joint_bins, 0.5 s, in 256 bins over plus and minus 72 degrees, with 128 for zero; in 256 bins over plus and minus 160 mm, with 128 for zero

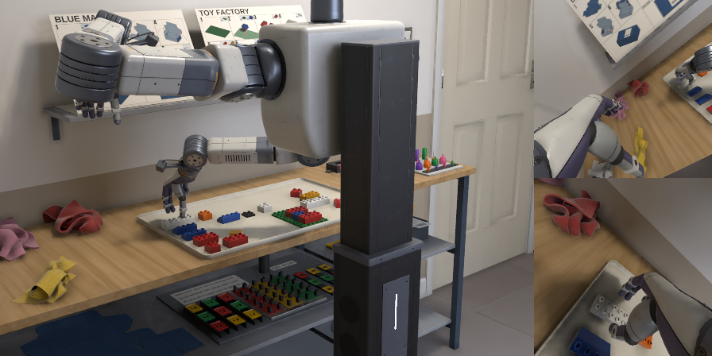R joints 42 -7 -59 60 1 -67 56, 606 102 48, 0 0 -100, 100 4 0, 51, tips 15 14 124, 24 80 125, 6 80 125, -10 40 67, -22 39 60. L joints 67 106 -51 137 85 -66 37, 379 380 397, 0 0 -100, -100 0 0, 96, tips 15 12 123, 21 -106 124, 4 -106 125, -13 -107 122, -28 -104 102. Torso joints 784. Base. Camera -1052 956 658, 78 -56 -27, -59 -81 -3

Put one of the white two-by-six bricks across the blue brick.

130 129 119 122 132 135 135 103 128 133 128 128 123 128 128 123 128 128 128 128 128 128 128 128 128 128 128 128 128 128 255 128 128 128 128 128 128 128 128 128 128 128 128 128 128 128 129 128 128 128
